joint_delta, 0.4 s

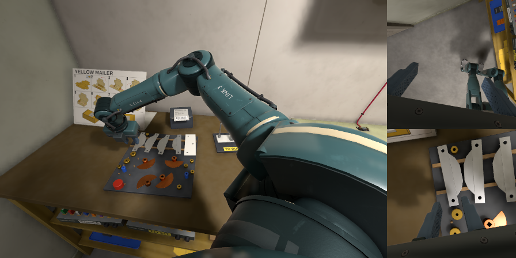R joints 103 27 -125 75 -93 68 100, 603 -248 73, 24 -28 -93, -77 -64 0, 35. L joints -14 126 26 88 125 -99 14, 402 421 359, 0 0 -100, 0 -100 0, 110. Torso joints 375. Base. Head -48 37. Camera 87 -65 497, 53 -59 -60, -74 -67 0

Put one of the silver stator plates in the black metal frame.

R464488491484477475523500 B500500500
